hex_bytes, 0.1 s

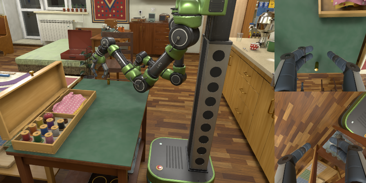R 2 662 1685, 0 100 0, 56 1 -83, 50, tips 0 -34 146, 12 32 147, -12 33 147. L -249 491 1328, 0 100 -1, -97 0 25, 37, tips 0 27 145, 12 -27 146, -12 -27 147. Base. Camera 1371, 1 42 91, 100 -1 0

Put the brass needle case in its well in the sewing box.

8037FD8028008008009A880080080080080080080080080070B80F81E8007FA875B63800800800800800800800800800800800800
